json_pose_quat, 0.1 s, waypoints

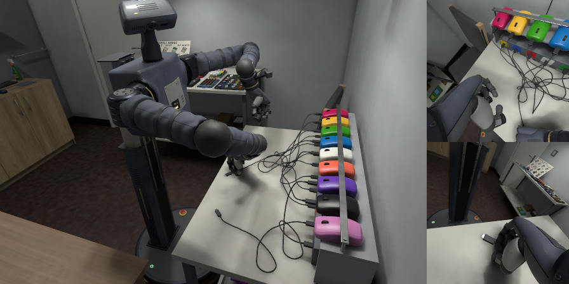R 339 -13 -6, -12 -7 -99, -71 70 3, 0, tips 18 37 105, 19 52 107, 7 44 71, -10 40 64, -21 40 57. L 422 130 181, -1 -46 -89, -50 -77 40, 10, tips 17 -30 107, 18 -65 108, 6 -44 74, -10 -40 66, -21 -39 59. Base. Camera 599 -841 672, -32 80 -51, 94 33 -8
{"right": {"position": [0.339, -0.013, -0.006], "rotation": [0.068, 0.386, -0.920, 0.010], "gripper": 0.000, "thumb": [0.018, 0.037, 0.105], "index": [0.019, 0.052, 0.107], "middle": [0.007, 0.044, 0.071], "ring": [-0.010, 0.040, 0.064], "little": [-0.021, 0.040, 0.057]}, "left": {"position": [0.422, 0.130, 0.181], "rotation": [0.230, 0.939, -0.250, 0.057], "gripper": 0.010, "thumb": [0.017, -0.030, 0.107], "index": [0.018, -0.065, 0.108], "middle": [0.006, -0.044, 0.074], "ring": [-0.010, -0.040, 0.066], "little": [-0.021, -0.039, 0.059]}, "base": [0.000, 0.000, 0.000]}

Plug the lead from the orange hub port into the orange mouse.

{"right": {"position": [0.339, -0.015, -0.007], "rotation": [0.073, 0.385, -0.920, 0.010], "thumb": [0.018, 0.039, 0.105], "index": [0.019, 0.050, 0.106], "middle": [0.007, 0.043, 0.071], "ring": [-0.010, 0.040, 0.063]}, "left": {"position": [0.423, 0.130, 0.181], "rotation": [0.229, 0.939, -0.250, 0.059], "thumb": [0.017, -0.029, 0.107], "index": [0.017, -0.066, 0.107], "little": [-0.021, -0.040, 0.059]}}
